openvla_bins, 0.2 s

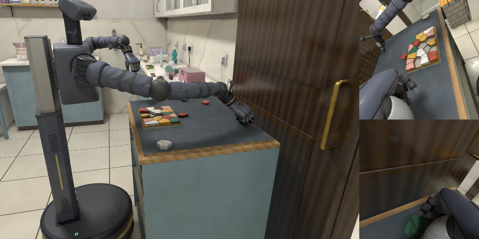R 329 11 1267, 23 74 64, 84 18 -52, 22, tips 15 20 124, 15 71 125, 7 43 70, -10 41 63, -21 40 56. L -299 -274 1563, -1 93 36, -61 -29 73, 40, tips 15 -9 125, 15 -85 126, 7 -44 74, -10 -41 66, -21 -39 60. Base. Camera 1334, 1 -93 -36

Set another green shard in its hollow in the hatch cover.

125 111 122 128 115 123 20 128 128 128 128 128 128 128 128 127 128 128 127 128 128 127 128 128 128 128 128 128 106 128 128 128 128 128 128 128 128 128 128 128 128 128 128 128 128 128 128
